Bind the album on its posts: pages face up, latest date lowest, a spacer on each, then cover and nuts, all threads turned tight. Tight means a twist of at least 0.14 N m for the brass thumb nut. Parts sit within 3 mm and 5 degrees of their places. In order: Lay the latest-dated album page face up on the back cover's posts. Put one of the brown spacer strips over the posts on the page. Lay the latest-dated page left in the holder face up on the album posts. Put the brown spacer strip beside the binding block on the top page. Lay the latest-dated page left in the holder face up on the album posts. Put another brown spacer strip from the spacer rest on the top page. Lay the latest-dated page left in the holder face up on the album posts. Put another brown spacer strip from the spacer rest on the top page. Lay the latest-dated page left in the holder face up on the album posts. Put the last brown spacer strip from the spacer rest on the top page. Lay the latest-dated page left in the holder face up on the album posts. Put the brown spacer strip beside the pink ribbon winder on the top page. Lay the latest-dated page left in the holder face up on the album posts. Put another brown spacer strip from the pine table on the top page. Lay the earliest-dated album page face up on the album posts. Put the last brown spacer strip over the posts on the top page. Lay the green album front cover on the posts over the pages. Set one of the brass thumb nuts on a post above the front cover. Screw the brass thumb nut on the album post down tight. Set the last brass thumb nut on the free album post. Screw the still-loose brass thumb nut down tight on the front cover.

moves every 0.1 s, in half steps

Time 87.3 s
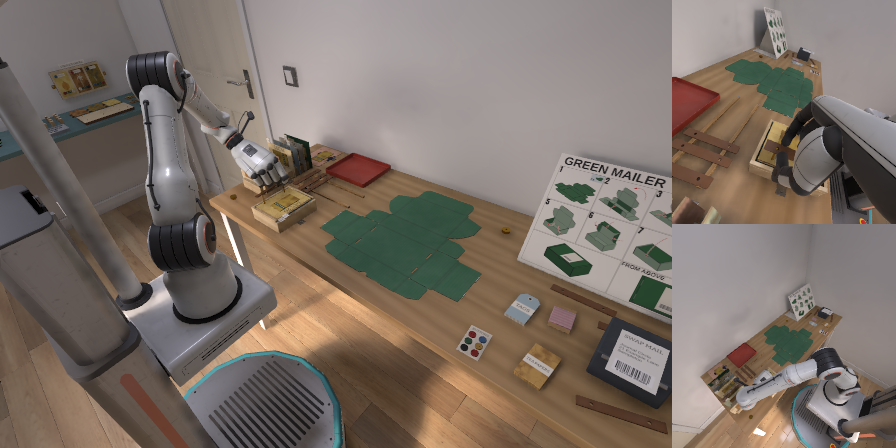C538 R436667528527595516568493427004t524547655i526580656m509564589r486561580l469559572e401551452

R503500492
R505500493
R507500493
R507500495
R500498498
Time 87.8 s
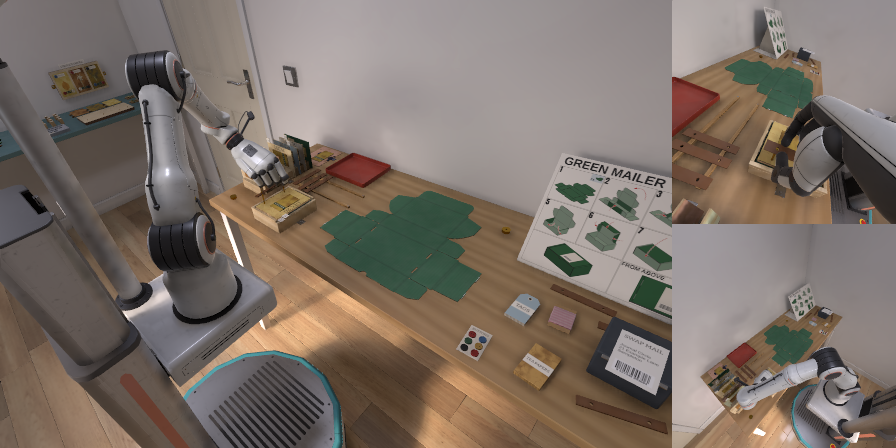C538 R436667528527595517568494427005t524546655i526580656m509564589r486561580l469559572e401550452

hold
hold
hold
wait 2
R502498498500498502500
R504498500503498510500
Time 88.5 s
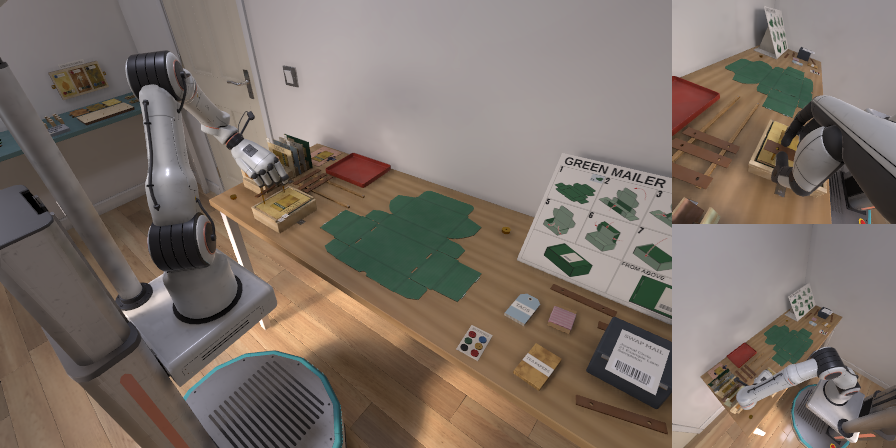C538 R436667528525595517569494428005t524547655i526580656m509564589r486561580l469559572e401550452

R504500500506498513500
R504502500503498510500
R502502500
R500504500
R500504498
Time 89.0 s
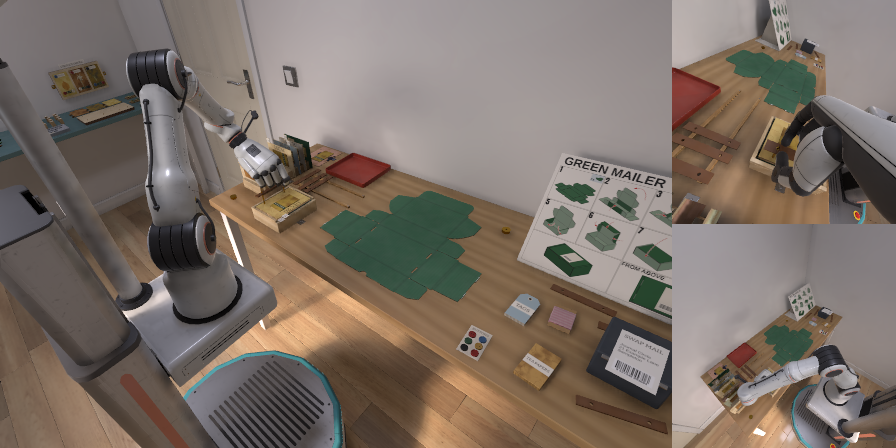C538 R436668529520596518569500428004t524547655i526580657m509564589r486561580l469559572e402549451

R502506498
R502506498
hold
hold
hold
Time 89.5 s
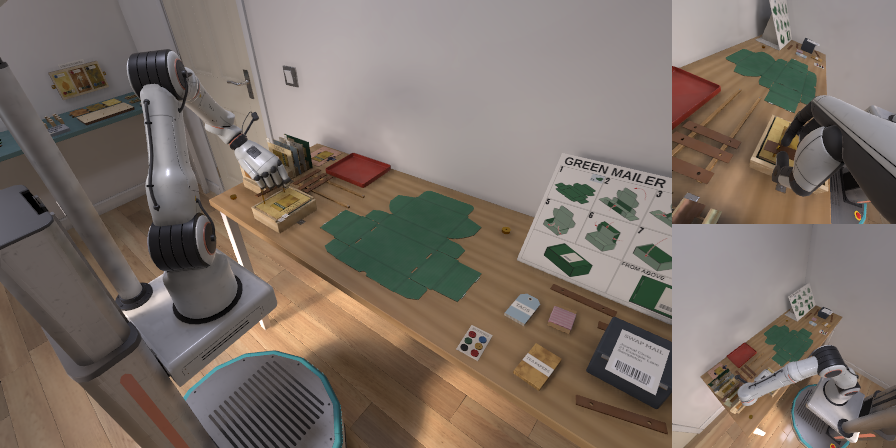C538 R436669529520596518569500428004t524547655i526581657m509564589r486561580l469559572e402550451

R500492496
R502484496
R502480498
R502478498
R500476498
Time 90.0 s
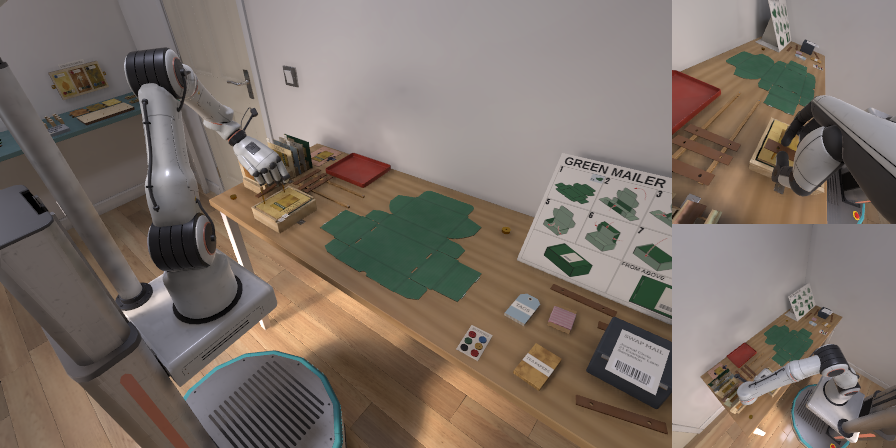C538 R436665528520596519569500428004t524547655i526581657m509564589r486561580l469559572e402549449

R500478498
R502486498
hold
hold
hold
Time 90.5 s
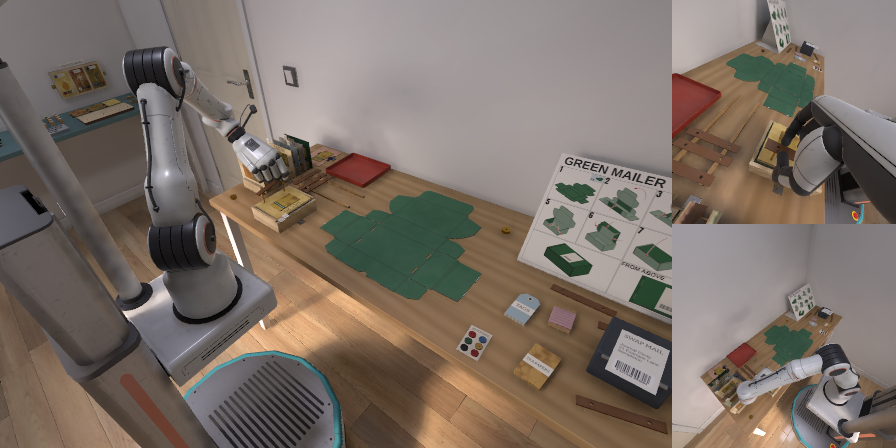C538 R436663528520596519569500428004t524548654i526582658m509564589r486561580l469559572e402548448

R502486498
R504470500
R508442501500498502500
R512420503
R521404506
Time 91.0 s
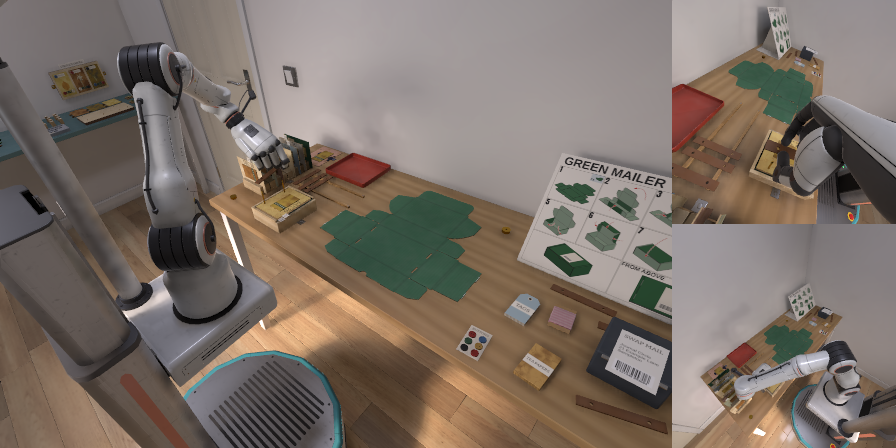C538 R438649529519596519570501429004t523548654i526582658m509564589r486561580l469559572e403545443

R527400509498500502500
R538402514
R549410520
R564430526498500500500
R575454533
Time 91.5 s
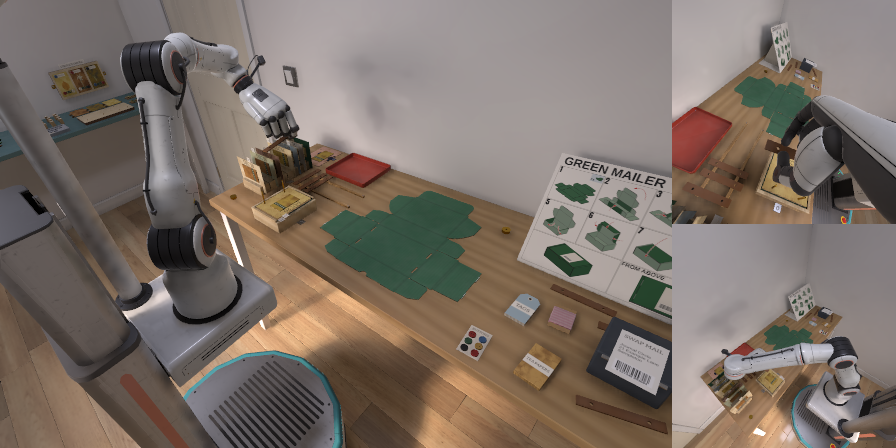C538 R452626535516597518570501429004t523548654i526582658m509564589r486561580l469559572e407544441

R581490536498500500500
R581522536500500500500
R574556531500500500500
R562576527
R549592522502500500500
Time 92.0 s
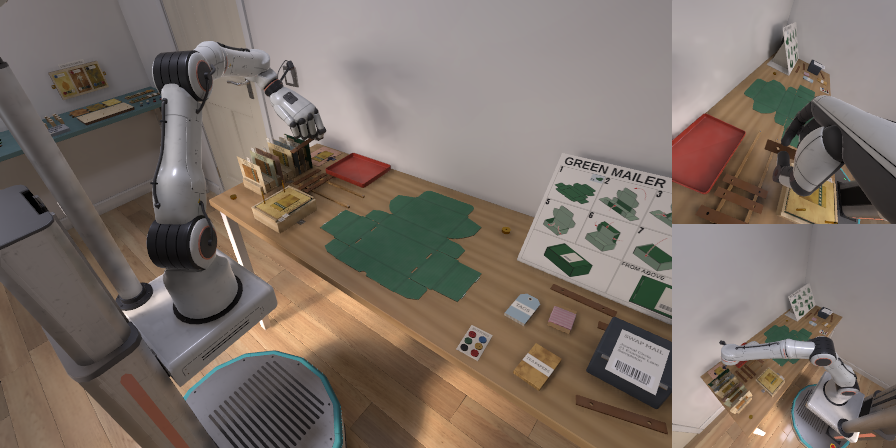C538 R471638544515598516570501429004t523548654i526582658m509564589r486561580l469559572e414552453

R538598517502500502500
R532602512
R528604511500498500500
R521608509
R517608506500500502500
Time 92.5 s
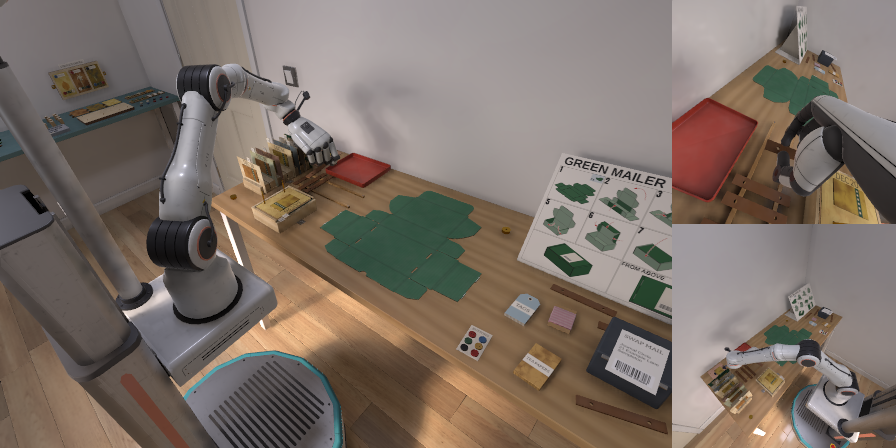C538 R478666548514598515570501429004t523548654i526582658m509564589r486561580l469559572e420562464

R513604505
R510596503
R506574501
R502546500500498502500
R500520498
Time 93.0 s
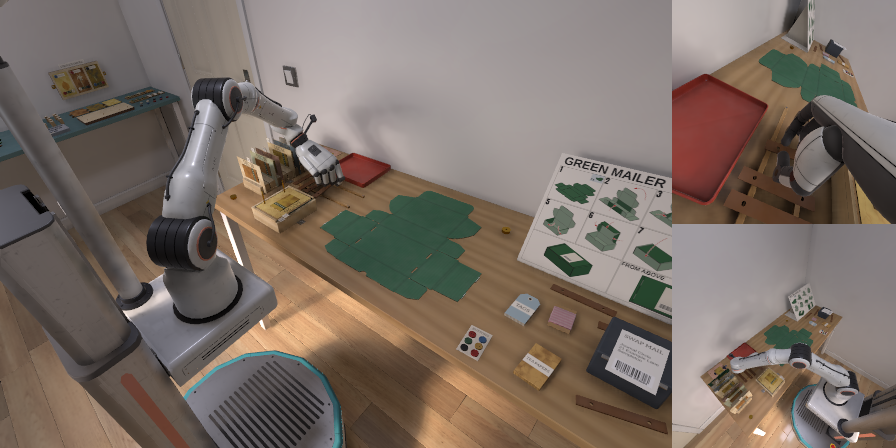C538 R480686549512598515570502429004t523548654i526582658m509564589r486561580l469559572e423571471

hold
R500500498502500500500
Rt504514493
hold
hold
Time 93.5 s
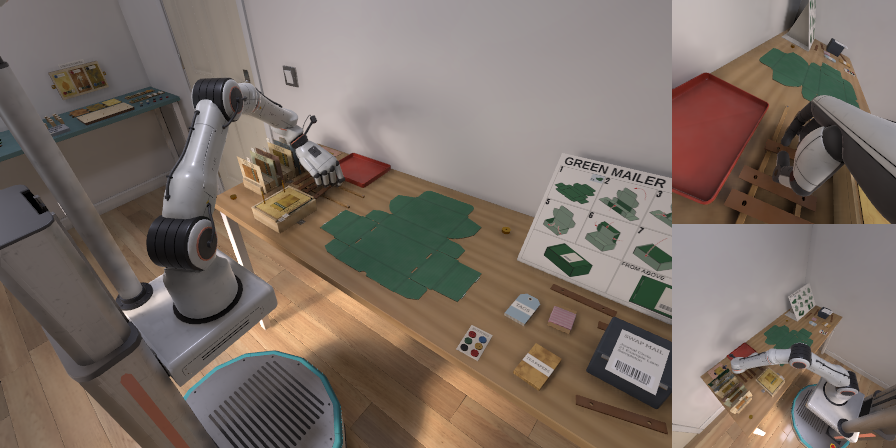C538 R480686549512598515570502429004t523548654i526582658m509564589r486561580l469559572e423571471

R500502498
R500506498
R500510498
R502510498
R502508498
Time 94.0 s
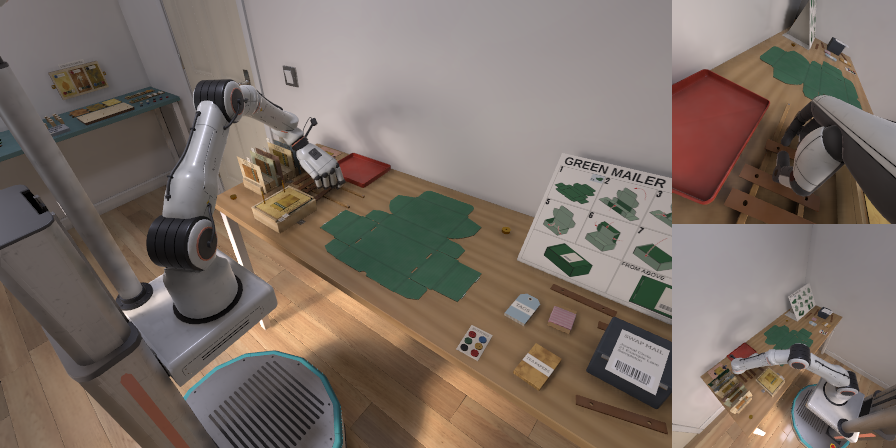C538 R480689549512598515570502429004t523548654i526582658m509564589r486561580l469559572e423573472

R500508498
R500508498
R500498498
hold
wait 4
Rt503511495i501491496
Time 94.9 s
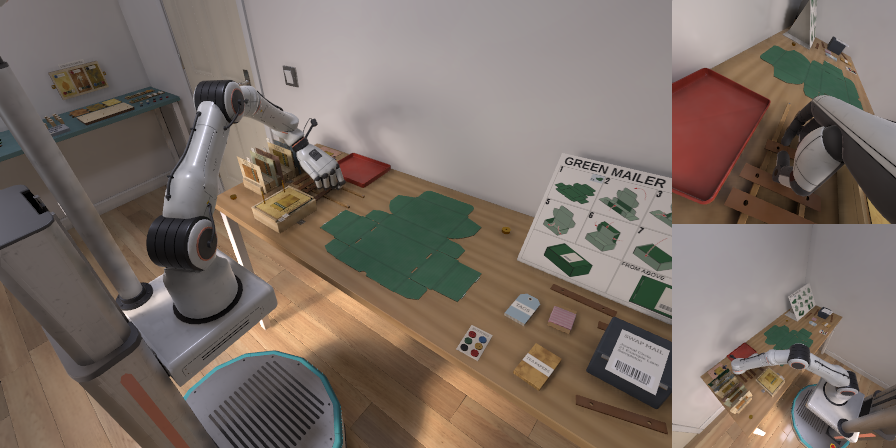C538 R480689549512598515570502429004t523548654i526582658m509564589r486561580l469559572e423573473

Rt501504498i500496498
R500498496t500499500i500501500
Rt500499500
Rt500498500i500502500
Rt500497500i500503500
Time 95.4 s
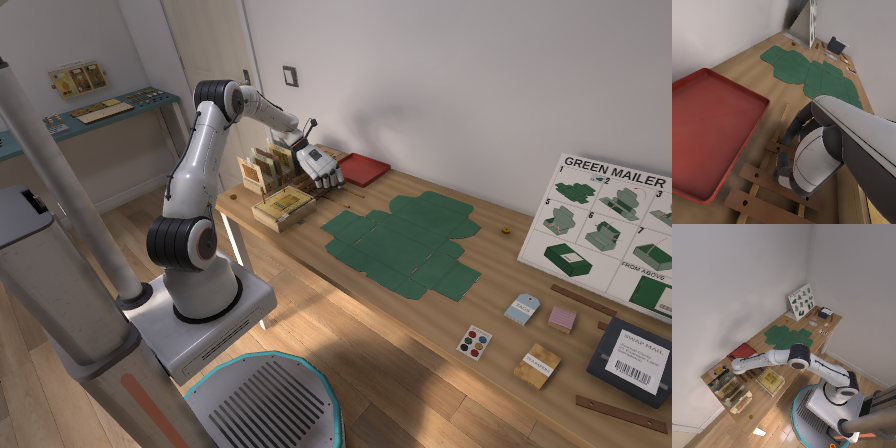C538 R480689549512598515570502429006t523547654i526584658m509564589r486561580l469559572e423573472

Rt500495500i499506500m500499502r500499501l500499501
Rt501493500i499509499m500499507r500499502l500499504
Rt501496501m500499508r500497509l500498504
Rm500500509r500500507l501498508
Rm500499508r500499504l501499505
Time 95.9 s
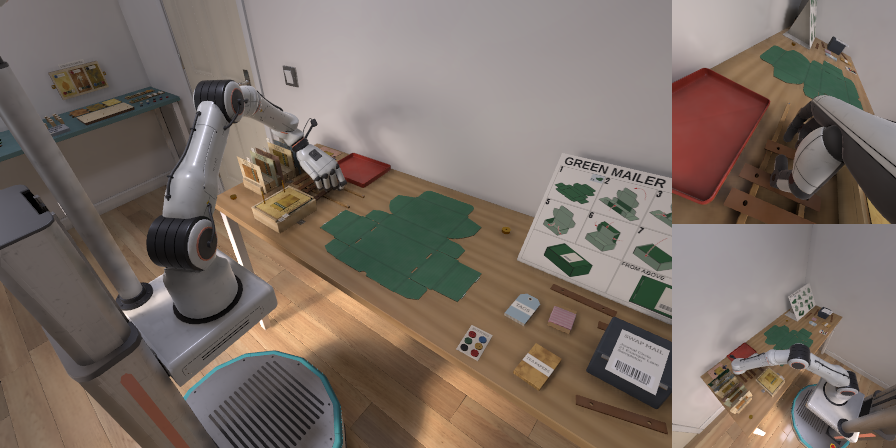C538 R480689549512598515570502429016t524540655i525593657m509563600r486559588l469556579e423573472

Rm500499507r500500503l501500504
R500496498i500499500r500500503l501500502
R500490498r500500503l500500502
R500482498m500500501r500500503l500500502
R500470498l500500502
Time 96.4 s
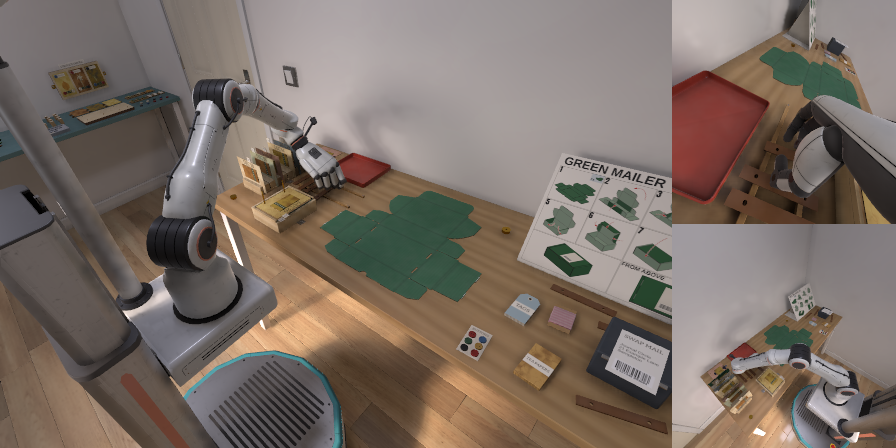C538 R480687549512598515570502429015t524540655i525592657m509562605r486558592l469556583e423572472

R502464496r500499502
R502474496r500499502l501499501
R500490498
R500498498
hold
R500498496
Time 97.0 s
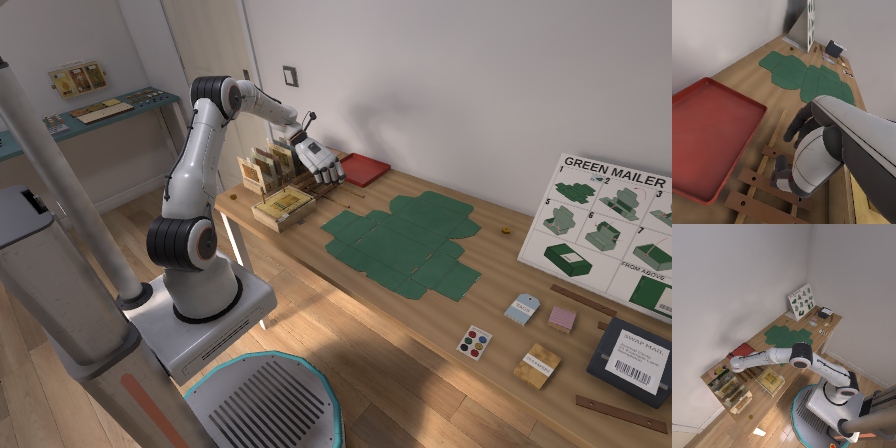C538 R480683549512598515570502429015t524541655i525592657m509562605r486557594l470555585e423570470

R493498489496498502500
R483500480491494507500
R474500465485490512500
R464502454482488514500
R467500458483488512500
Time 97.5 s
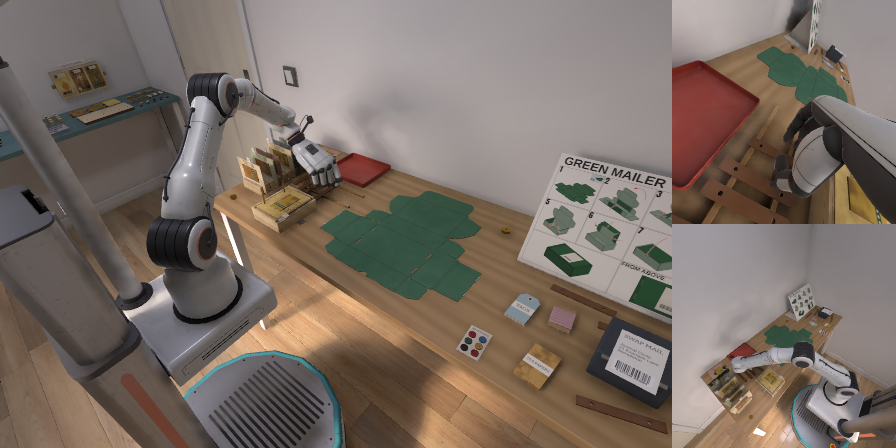C538 R474683542504600506575501434015t524541655i525592657m509562605r486557594l470555585e422567468

R476500471489492507500
R488500483493496505500
hold
hold
hold
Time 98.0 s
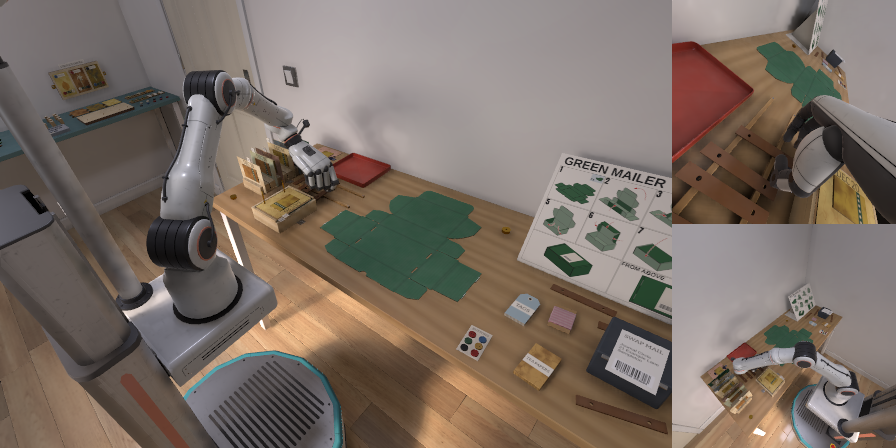C538 R471684538500600500578500437015t524541655i525592657m509562605r486557594l470555585e421566467

hold
R500502498
R498508500500500498500
R498510500498502496500
R498508500498502496500
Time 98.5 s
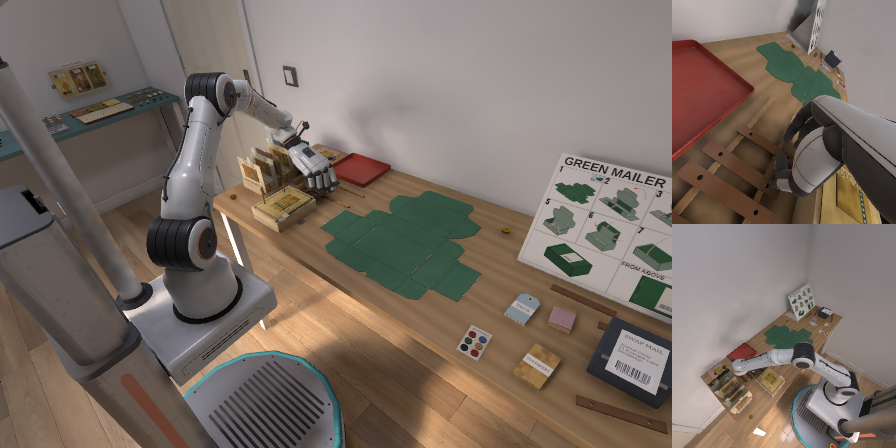C538 R471686538502600498577498436015t524541655i525592657m509562605r486557594l470555585e421567469

R498510498
R500510498500500498500
R500508498
R500508498
R500510498
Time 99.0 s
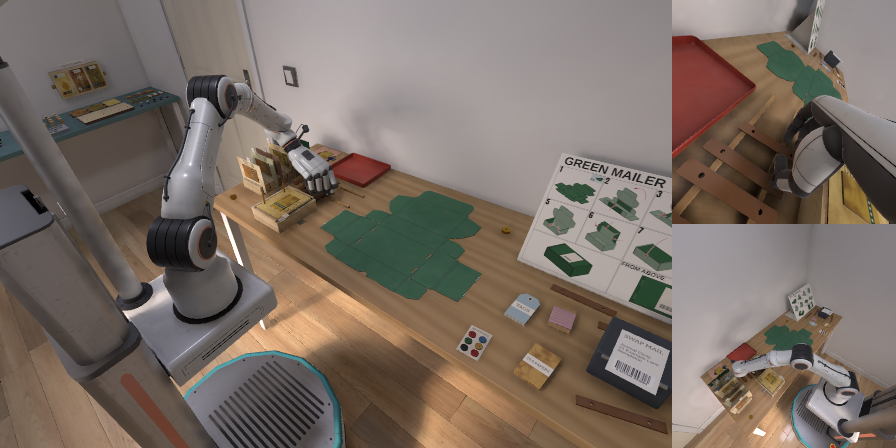C538 R470689538503600498577497436015t524541655i525592657m509562605r486557594l470555585e421569470

R500510498
R500510498
R500498496
Rt501500501
R502498498
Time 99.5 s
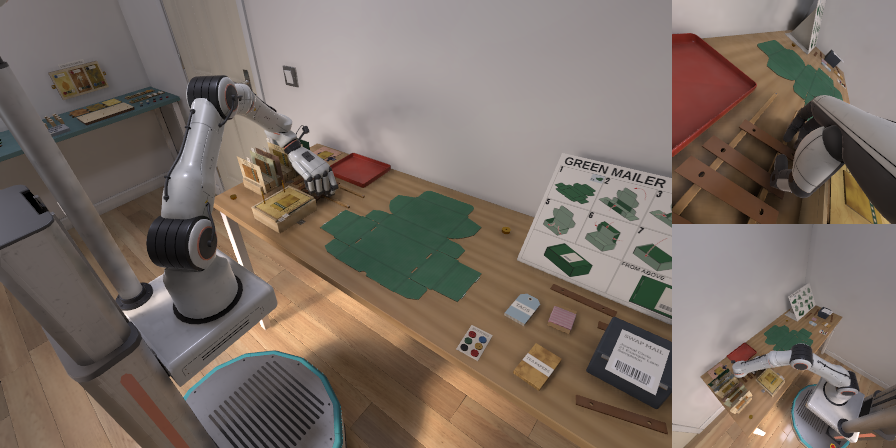C538 R470689538503600498577497436015t524541655i525592657m509562605r486557594l470555585e421570471

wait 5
R500500496
R500502496t500502500i500497500
R500504498t500505500i500495500
Ri500495500
Ri500495500
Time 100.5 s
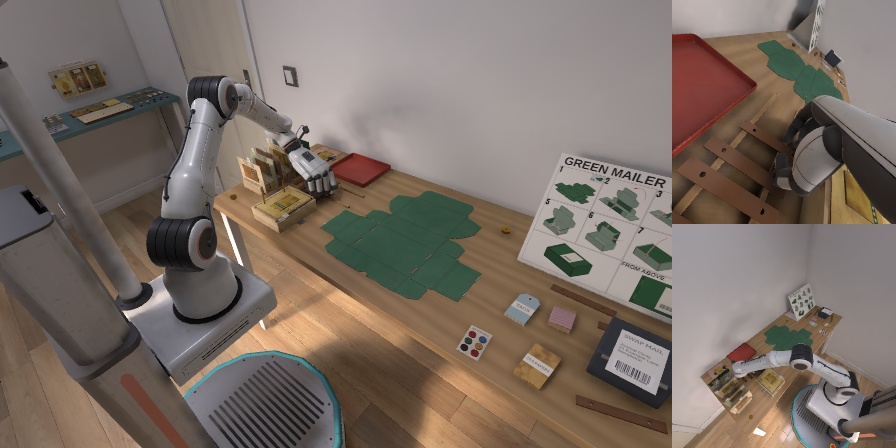C538 R470689539503600498577497436010t524544654i525589657m509562605r486557594l470555585e421570471

Ri500495500
R500502496t500502500i500495500
Rt500502500i501495500
Rt500503500i501495500
Rt500504500i500495500
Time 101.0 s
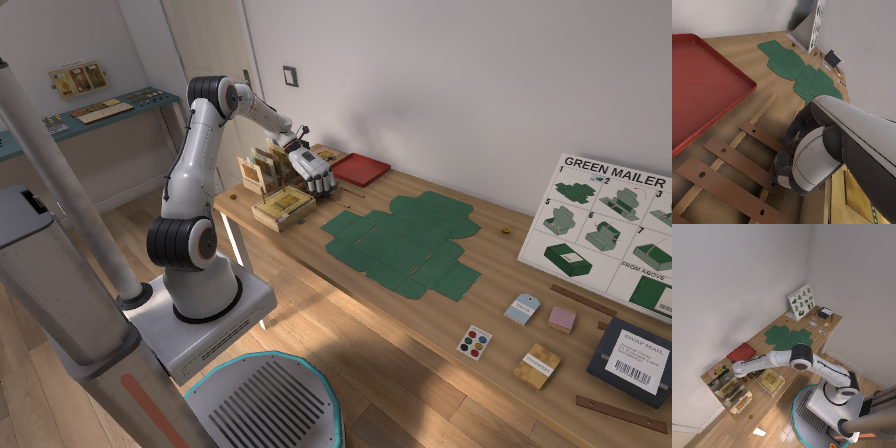C538 R471689538503600498577497436004t524547654i526582657m509562605r486557594l470555585e421570471

Rt500502499i500498499r500500499
Rt501506497i501494496m500500496r500500496l500501497
Rt502511495i502490494m500499495l501500496
R500500496i502489494r500500496l501501496
R500492496t502512495i502488494m500500495r500500496l501501496
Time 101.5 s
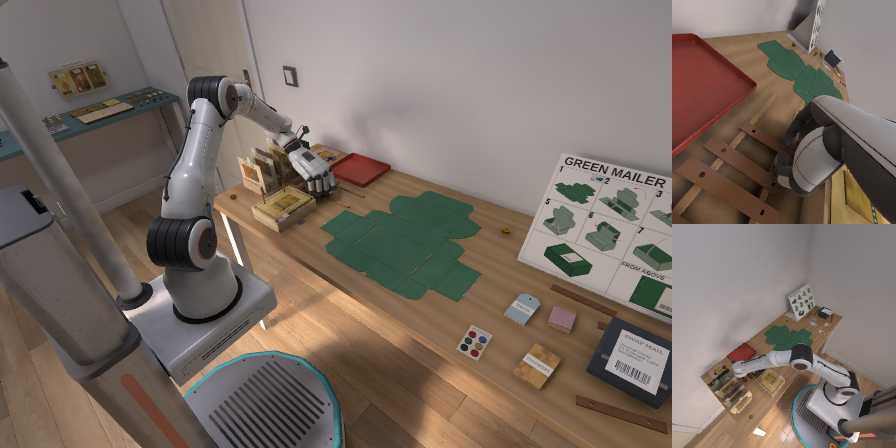C538 R471689538503600498577497436004t524547654i526582656m509561600r486557589l470556580e421570471

R500480496m500500495r500500496
R500460498r500501496l500501497
R502448498m500500496r500501496l500501497
R502462498m500500496r500501496l500501497
hold
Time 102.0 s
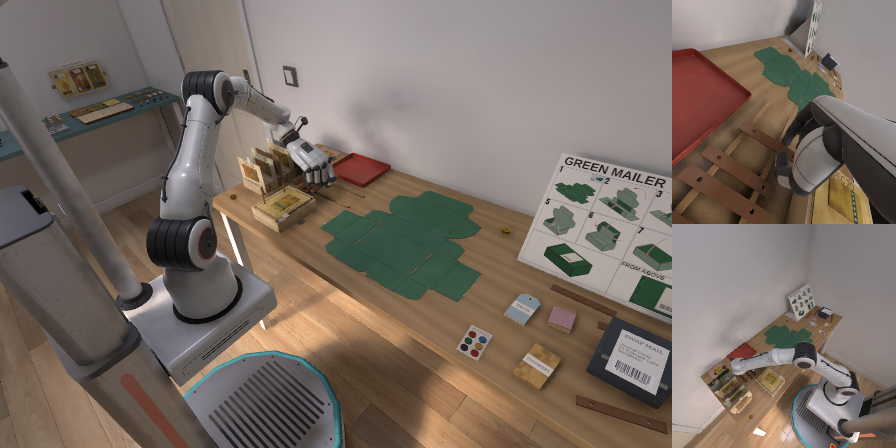C538 R471681538503600498577497436004t525547655i526582656m509561593r486558583l470558575e420566468

Rm500501497r499501497l500501497
hold
R498496496
R495484495500502500500i502489495m500502498r500502499l500501499
R489470491
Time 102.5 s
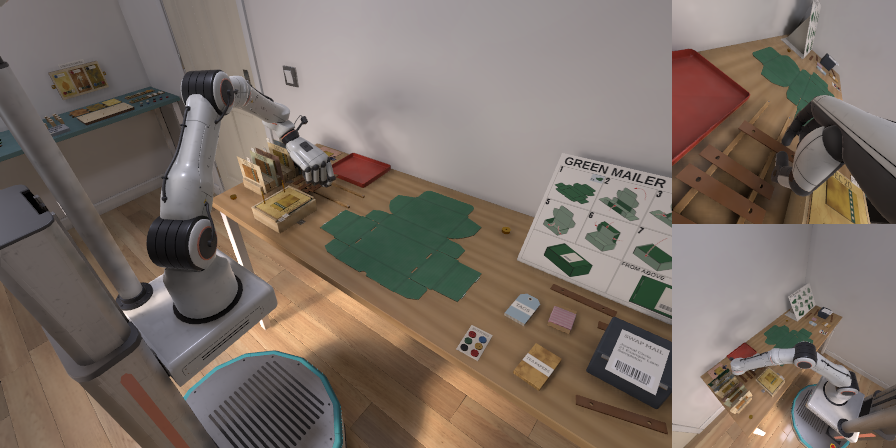C538 R470679538503600498576497436005t525547655i526582657m509563590r486560580l469559573e420565467

R476450485502502502500
R463438478502502502500t501513494r499502499
R448432470500504500500
R435438464500504500500
R424450459500504502500
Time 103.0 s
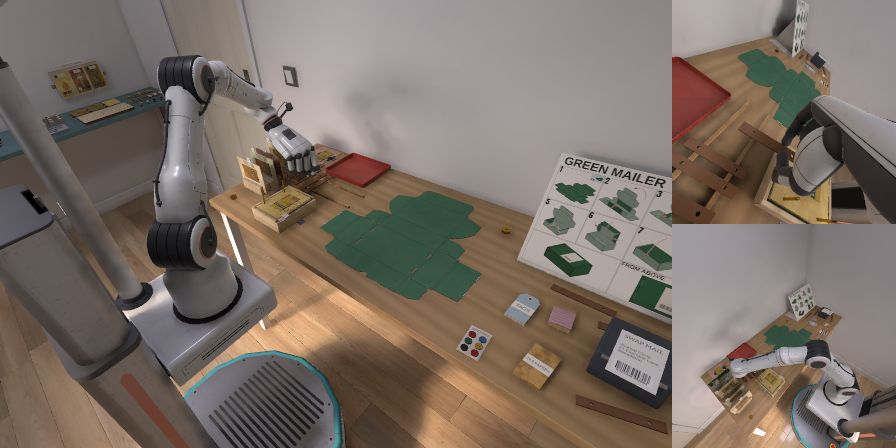C538 R457663531502600500575498434005t524547655i526582657m509564589r485561579l469560572e414555457

R420464455500504502500
R416480454500504502500
R414492452500504502500
R418504456498504502500
R427514461498504502500
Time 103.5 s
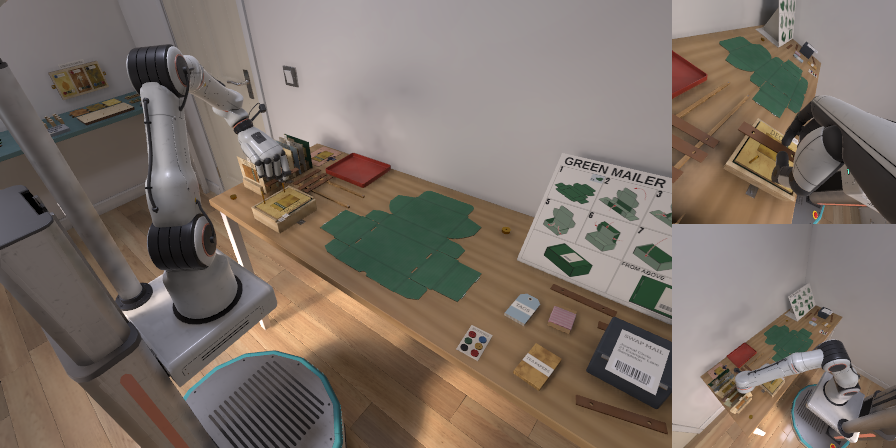C538 R434660520502600501572499431005t524547655i526582657m509564589r485561579l469560572e406547446

R448518472
R468514482500502502500
R485508490
hold
hold
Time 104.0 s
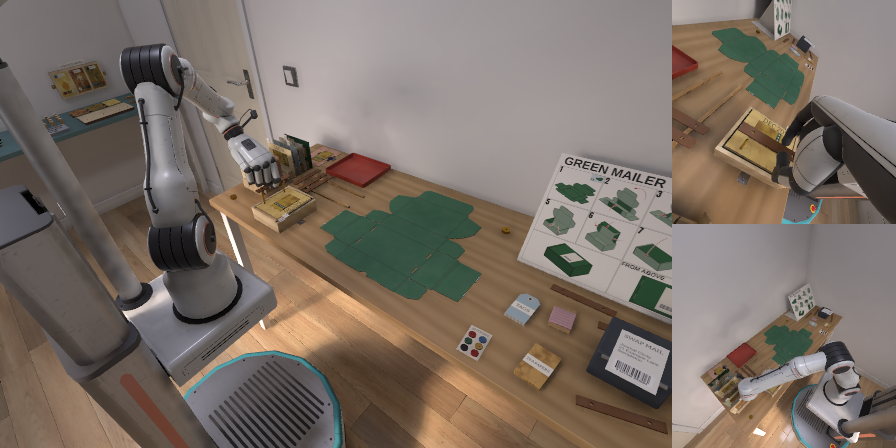C538 R428663517501600501572500430005t524547655i526582657m509564589r485561579l469560572e403546445

R500500498
R496502500500498496500
R493502505499498492500
R491502507499500490500
R493504507501500490500
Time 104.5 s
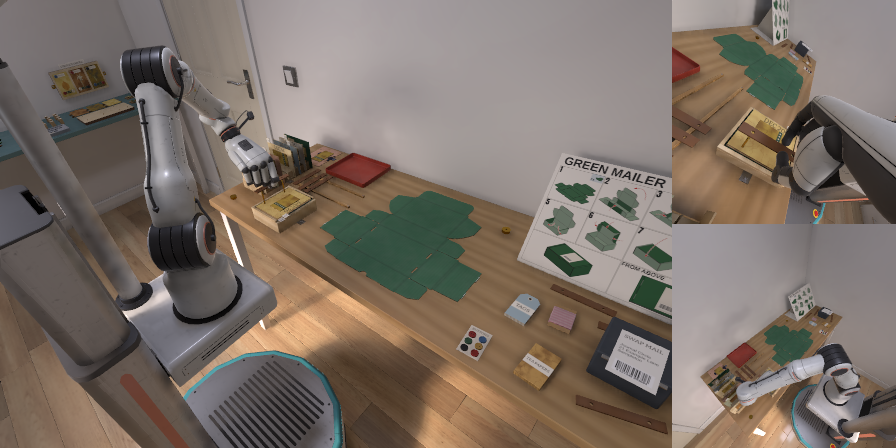C538 R427663518507600500572495431005t524547655i526582657m509564589r485561579l469560572e402547447

R493506507
R493506505
R498504502500500500500
R502504498
R503506496
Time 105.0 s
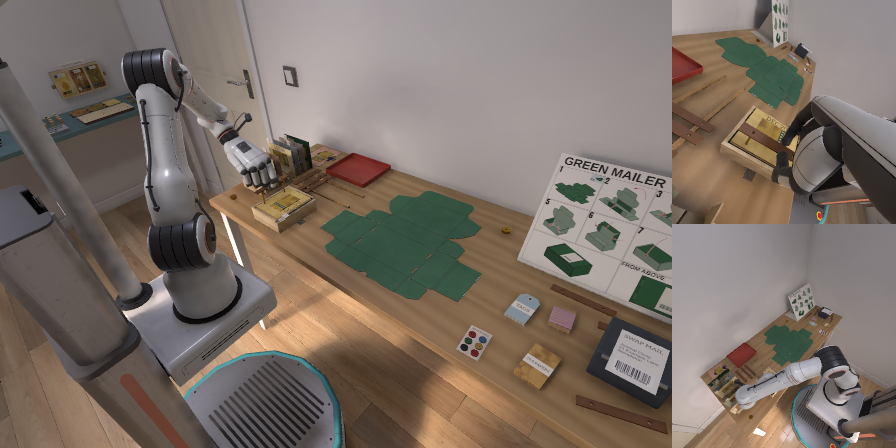C538 R426665519509600501572494431005t524547655i526582657m509564589r485561579l469560572e401549449

R503506494
R503506494
R502506496
R502506498
R500506498
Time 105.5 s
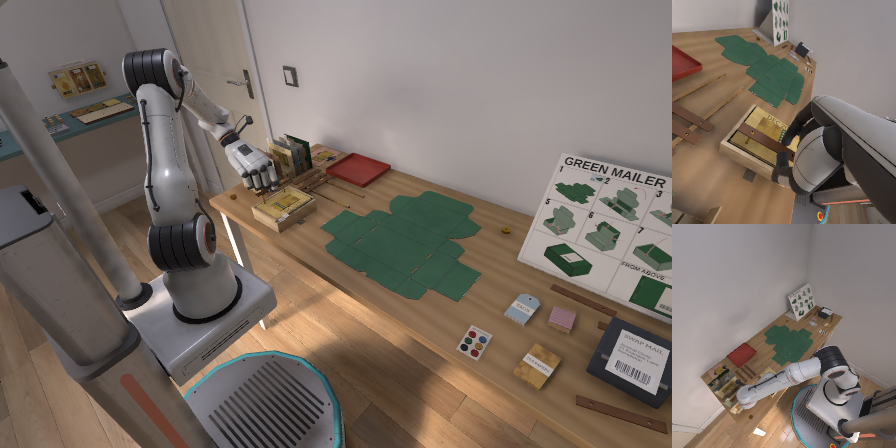C538 R426667518509600501572494431005t524547655i526582657m509564589r485561579l469560572e401549450

R500506498
R500506498
hold
hold
R500500498
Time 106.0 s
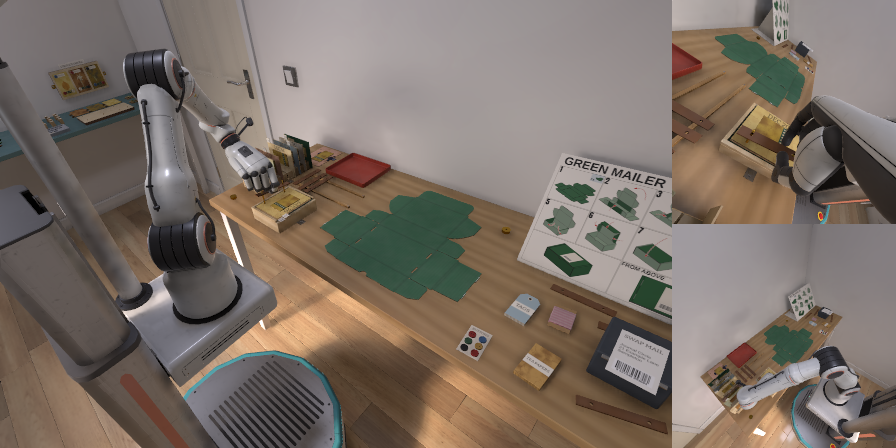C538 R426669518509600501572494431005t524547655i525582657m509564589r485561579l469560572e401549450

R500506498500500498500
R500514498502502496500
R498522498501506494500
R498530496501506494500
R498526496501504494500
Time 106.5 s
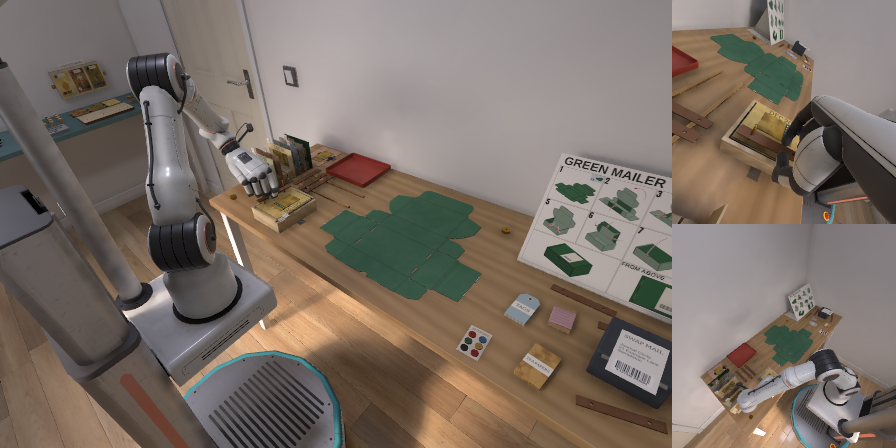C538 R426675518514599501569491428005t524547655i525582657m509564589r485561579l469560572e400552454

R498516496502504496500
R498508496
Rt502509496i502491495
Rt501503499i501497499m500500501
Rt500499500i500501500
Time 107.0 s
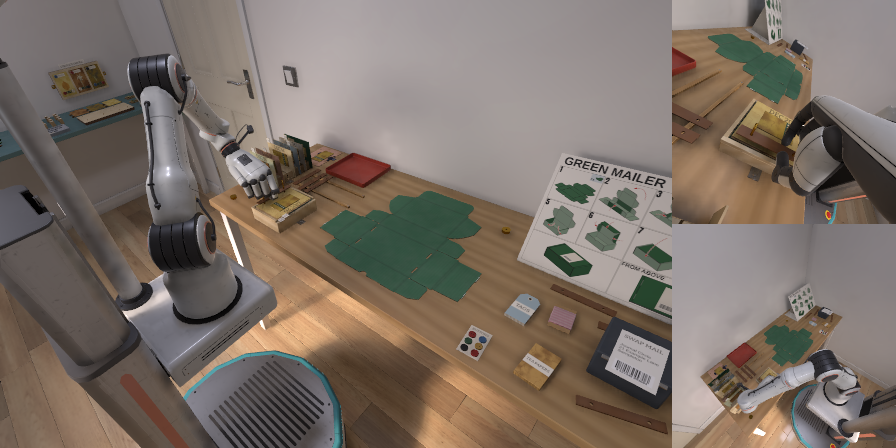C538 R426675518514599501568491428006t524547655i526582657m509566587r485561579l469560572e399553455

Rt500498500
Rt500497500i499503500
Rt500497500i499503500
Rt500495500i499507500m500498504r500499502l500499502
Ri499507500m500498506r500500505l500500504
